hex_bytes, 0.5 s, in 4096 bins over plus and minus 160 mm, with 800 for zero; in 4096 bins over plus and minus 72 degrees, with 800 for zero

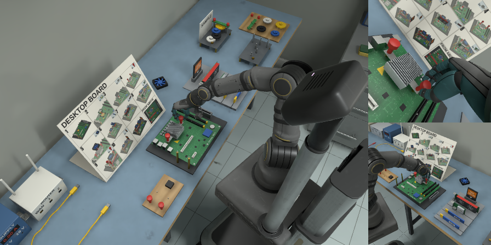R -15 1084 854, 2 100 -1, -94 2 34, 14, tips 11 26 104, 21 52 105, 5 52 105. Base. Camera 1157, 0 79 61, 100 0 0

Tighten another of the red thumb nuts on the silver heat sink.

80080C7F37FB807A1AFEA800800800800800800800800800800800800
